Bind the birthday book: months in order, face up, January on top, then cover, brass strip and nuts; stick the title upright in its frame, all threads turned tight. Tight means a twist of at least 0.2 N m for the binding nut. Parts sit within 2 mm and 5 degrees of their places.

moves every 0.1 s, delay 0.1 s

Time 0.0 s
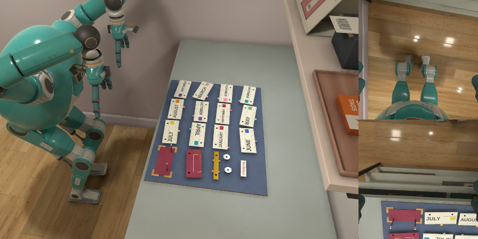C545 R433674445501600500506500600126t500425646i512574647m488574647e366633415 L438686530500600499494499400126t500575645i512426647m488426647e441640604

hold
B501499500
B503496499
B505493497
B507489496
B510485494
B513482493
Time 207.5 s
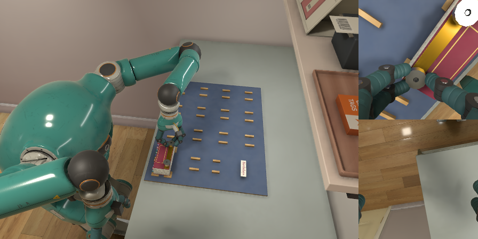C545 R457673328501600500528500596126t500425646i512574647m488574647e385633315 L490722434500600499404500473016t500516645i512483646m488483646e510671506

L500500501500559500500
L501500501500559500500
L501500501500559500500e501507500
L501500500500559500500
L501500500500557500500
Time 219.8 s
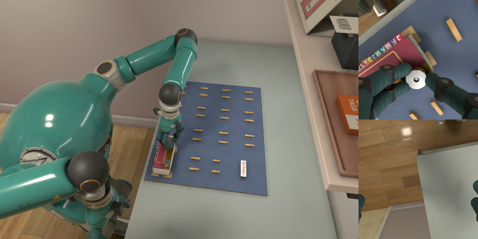C545 R457674328501600500528500596126t500425646i512574647m488574647e385633315 L490722435500600499578500562015t500516645i512484646m488484646e506657509

L501500499500553500500i500519492
L501500499500554500500
L500500499500554500500e502505499
L500500499500554500500
L500500499500554500500
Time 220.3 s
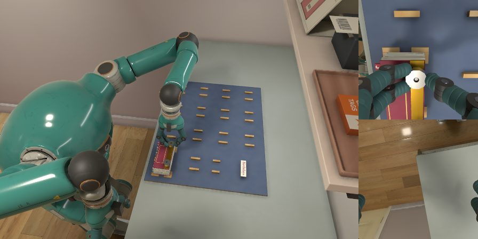C545 R457674328501600500528500596126t500425646i512574647m488574647e385633315 L491722435499600499595500469015t500516645i512484646m488484646e507661508

L500500499500555500500
L500500499500554499500e502505499
L499500499500554499500
L499500499500554500500
L499500499500552500500
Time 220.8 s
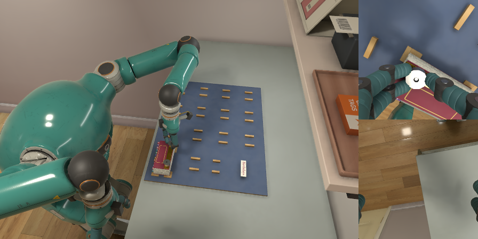C545 R457674328501600500528500596126t500425646i512574647m488574647e385633315 L490722434500600500522500403015t500516645i512484646m488484646e508664507

L499500500500543500500e501504499
L500500500500531500500
L500500500500517500500
hold
hold
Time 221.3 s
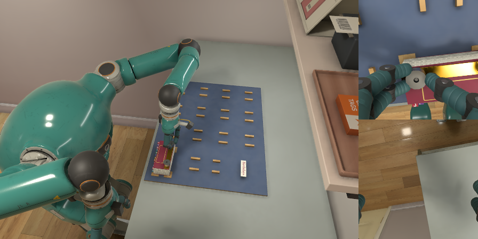C545 R457674328501600500528500596126t500425646i512574647m488574647e385633315 L490722434500600500465500406015t500516645i512485646m488484646e509667507

L500500500500512500500
L500500500500526500500
L499500500500540500500e501504500
L499500500500550500500
L499500500500554500500
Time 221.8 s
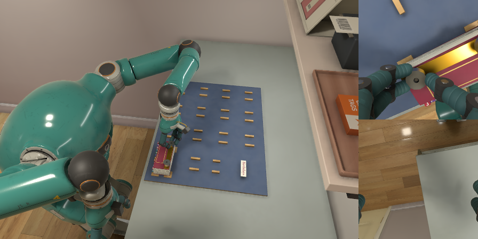C545 R457674328501600500528500596126t500425646i512574647m488574647e385633315 L490722434500600500427500431015t500516645i512485646m488484646e509668506

L499500501500555500500e501506500
L499500501500556500500
L499500501500556501500
L499500501500556501500e501507501
L500499501500554500500
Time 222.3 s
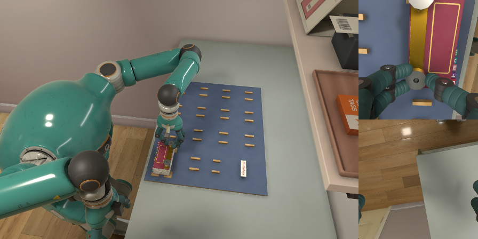C545 R457674328501600500529500596126t500425646i512574647m488574647e385633315 L489722435500600499404500527015t500516645i512485646m488484647e510673506

L500499501500545500500
L500500501500532500500
L500500500500517500500
hold
hold
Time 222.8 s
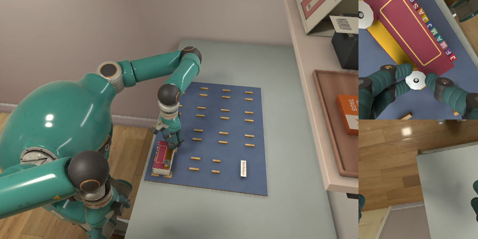C545 R457674328501600500528500596126t500425646i512574647m488574647e385633315 L489722435500600499436501577015t500516645i512485646m488484647e510675506

L500499500500508500500
L500499500500515500500e500499502
L500500500500513500500
L500500500500508500500
hold
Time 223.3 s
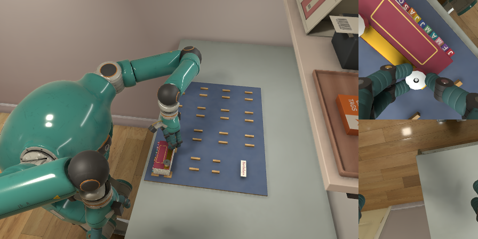C545 R457674328501600500529500596126t500425646i512574647m488574647e385633315 L489722435500600499448501586015t500516645i512485646m488484647e510675506

L500499500500502500500
Li500517493m500521491
hold
Lt500482492i500513495m500516494
Lt500494498i500504499m500506499
L500499500t500501500i500499500m500499500
L500498500t500502500i500498500m500498500
L500498500t500503499i500497499m500497499
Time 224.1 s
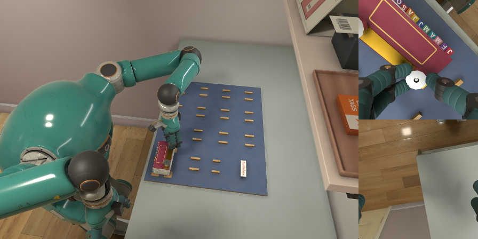C545 R457674328501600500529500596126t500425646i512574647m488574647e385633315 L490722435500600499450501587017t500518645i512484646m488483647e510675506

L503494499
L509489497i500498500
L524489492500495500500t500501500m500499500
L538491488500490501500t500501501i500498501
L548494485500485500500t500501501
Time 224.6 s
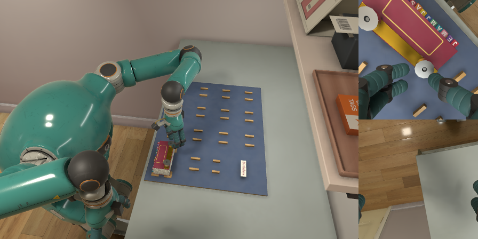C545 R457674328501600500528500596126t500425646i512574647m488574647e385633315 L493718434500600499450501586023t500520644i512481646m488480646e510674505

L553497483500481499500t500501501e503497485
L555500482500479500500i500499500e503496482
L555500483500478500500e504500477
L555501483500478499500e504501473
L554502483500479499500e503499470
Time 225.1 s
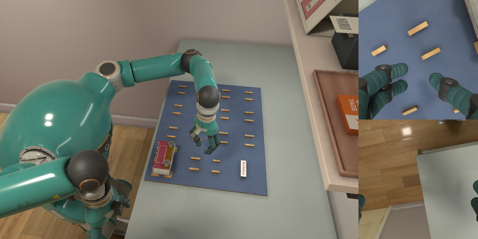C545 R457674328501600500529500596126t500425646i512574647m488574647e385633315 L523716424499600499422500562025t500522646i512480646m488480646e512673496

L554503482500479498500
L553509483500478499500
L547516484500480499500
L538523487500483498500
L524522492500489498500
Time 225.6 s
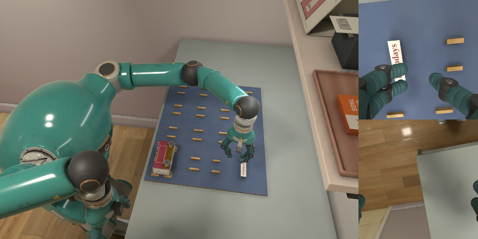C545 R457674328501600500528500596126t500425646i512574647m488574647e385633315 L551720414500600500404500528025t500522646i512479646m488480646e512674477

L510517497499494499500
L503510499
hold
hold
hold
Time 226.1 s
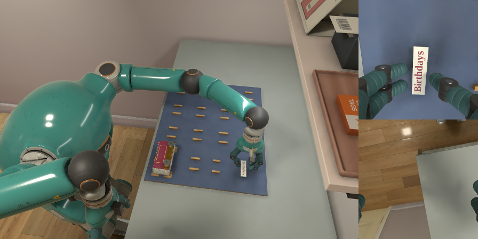C545 R457674328501600500528500596126t500425646i512574647m488574647e385633315 L558728412501600499401501517025t500522646i512479646m488480646e512678471

L500504500t500496500i500504500m500504500
L500508501t500495500i500505500
L500507501t500495500m500505500
L500504500t500495500i500505500m500505500
Lt500495500i500505500m500505500
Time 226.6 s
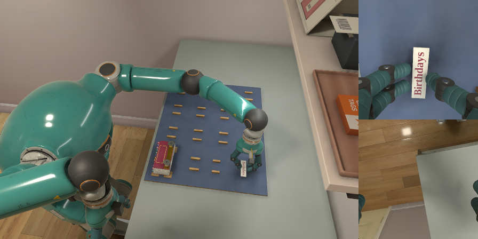C545 R457674328501600500528500596126t500425646i512574647m488574647e385633315 L558730412501600499401501517016t500517646i512484646m488484646e512679472

Lt500495500i500505500m500505500
Lt500495500i500505500m500505500
Lt500494500i500505500m500505500
Lt500494500i500505500m500505500
Lt500494500i500505500m500505500
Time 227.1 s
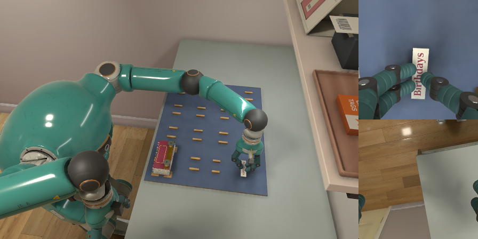C545 R457674328501600500528500596126t500425646i512574647m488574647e385633315 L558730412501600499401501517003t500510646i512490647m488490647e512679472

Lt500498499i500501499m500501499
Lt500495497i500503498m500503498
Lt500492496i500506497m500506497
L500501500t500490495i500508497m500507497
L499494500
L496484501
L484472503
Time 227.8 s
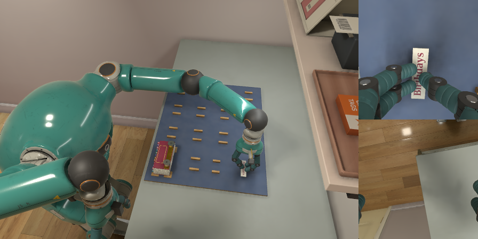C545 R457674328501600500528500596126t500425646i512574647m488574647e385633315 L558729412501600499401501517002t500509646i512490647m488490647e512678472

L469467505
L454474507
L445485508
L440494509
L438498509
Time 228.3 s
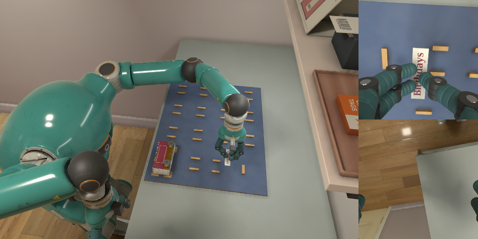C545 R457674328501600500528500596126t500425646i512574647m488574647e385633315 L539716415502600499401502517002t500509646i512490647m488490647e513673485

L438500509501500501500
L438501508
L438501508
L439501509e499495506
L441503509e499493501
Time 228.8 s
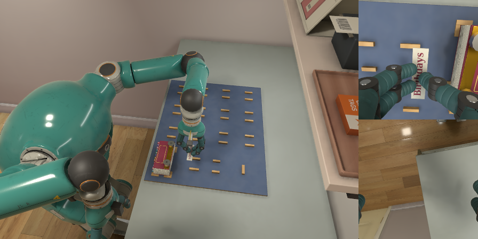C545 R457674328501600500528500596126t500425646i512574647m488574647e385633315 L505716421501600499401501517002t500509646i512490647m488490647e512673494

L447506507
L464510504
L481512502
L493508500
hold
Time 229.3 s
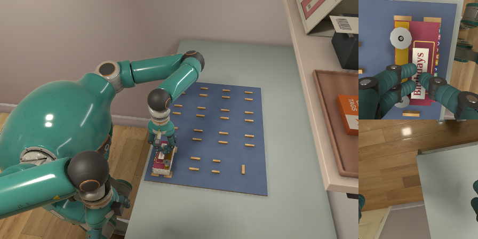C545 R457674328501600500529500596126t500425646i512574647m488574647e385633315 L482719425500600499401501517002t500509646i512490647m488490647e512672493

hold
hold
L500502500
L499504500499500500500
L499505500
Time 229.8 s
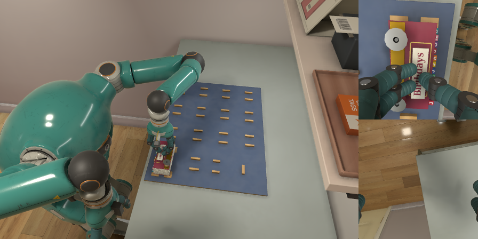C545 R457674328501600500528500596126t500425646i512574647m488574647e385633315 L481721425500600499401500517002t500509646i512490647m488490647e512673492

L500504500
L501504500
L500505500
L500506500
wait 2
L500504500t500493497i500505498m500505498
L500502500t500505499i500495499m500495499
L500500500t500517500i500485500m500485500
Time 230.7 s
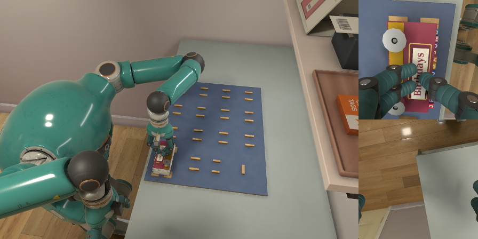C545 R457674328501600500528500596126t500425646i512574647m488574647e385633315 L481722425500600498401500517002t500509646i512491647m488491647e512674493

L500497500t500518500i500485500m500481500
L500489500t500519501i500483501m500483501
L500481500t500510500i500489500m500490500
L500471500
L500464500
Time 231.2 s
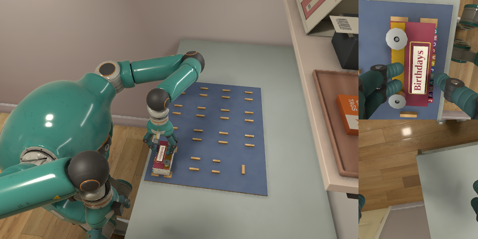C545 R457674328501600500528500596126t500425646i512574647m488574647e385633315 L481717425500600499401500517041t500530646i512473647m488472647e512671492

L500464500e494473499
L500469500e492469503
L500478500e493476503
L500486500e496487502
L500493500e499496501
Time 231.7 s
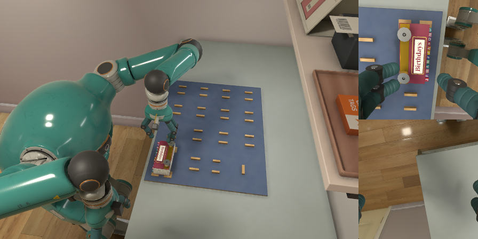C545 R457674328501600500528500596126t500425646i512574647m488574647e385633315 L481701425500600499401500516045t500532645i512470647m488470647e509658493

Le500500499
hold
hold
hold
hold
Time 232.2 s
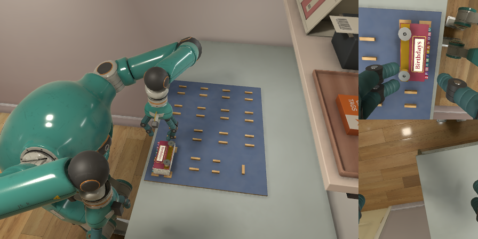C545 R457674328501600500528500596126t500425646i512574647m488574647e385633315 L481699425500600499401500516045t500532645i512469647m488470647e509657493

hold
hold
hold
hold
hold
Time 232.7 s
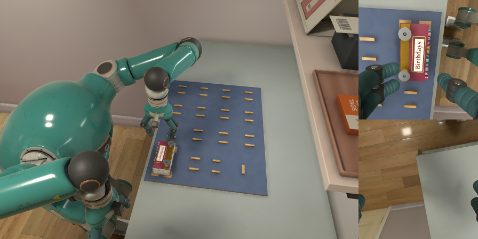C545 R457674328501600500528500596126t500425646i512574647m488574647e385633315 L481699425500600499401500516045t500532645i512469647m488470646e509657493

done
